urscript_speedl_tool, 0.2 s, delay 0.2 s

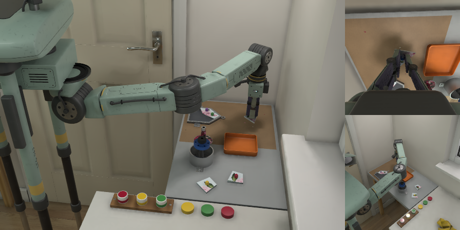R 305 816 1285, 0 100 0, -18 0 -98, 11. Base. Camera 883, 0 54 84, 100 0 0

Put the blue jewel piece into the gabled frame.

speedl(in_tool([-0.060, -0.006, 0.001, 0.01, 0.02, 0.55]), a=5)
rq_move(240)
set_base([0.000, 0.000, 0.00])
